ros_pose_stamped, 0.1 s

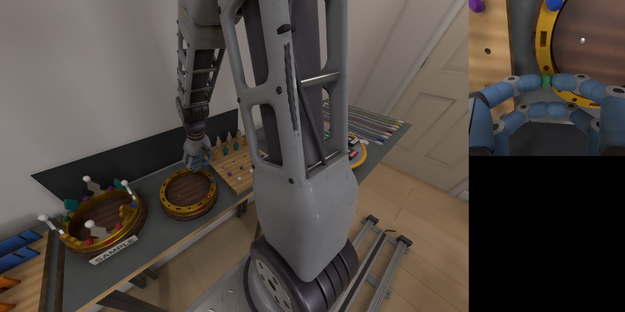R 748 -27 47, 11 1 -99, -13 99 0, 10, tips 18 -13 130, 18 13 131, -18 6 130, -18 -6 130. Camera 301 139 487, 60 -46 -65, -61 -79 0
pose: {position: {x: 0.7475, y: -0.0268, z: 0.0475}, orientation: {x: -0.065, y: 0.996, z: 0.002, w: 0.054}}
gripper: {position: 0.0104}
thumb: {thumb_x: 0.0184, thumb_y: -0.0130, thumb_z: 0.1303}
index: {index_x: 0.0184, index_y: 0.0134, index_z: 0.1306}
middle: {middle_x: -0.0184, middle_y: 0.0059, middle_z: 0.1302}
ring: {ring_x: -0.0184, ring_y: -0.0055, ring_z: 0.1303}

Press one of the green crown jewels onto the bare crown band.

pose: {position: {x: 0.7480, y: -0.0250, z: 0.0464}, orientation: {x: -0.068, y: 0.996, z: 0.005, w: 0.053}}
gripper: {position: 0.0000}
thumb: {thumb_x: 0.0184, thumb_y: -0.0066, thumb_z: 0.1266}
index: {index_x: 0.0184, index_y: 0.0023, index_z: 0.1247}
middle: {middle_x: -0.0184, middle_y: -0.0049, middle_z: 0.1241}
ring: {ring_x: -0.0184, ring_y: 0.0046, ring_z: 0.1237}
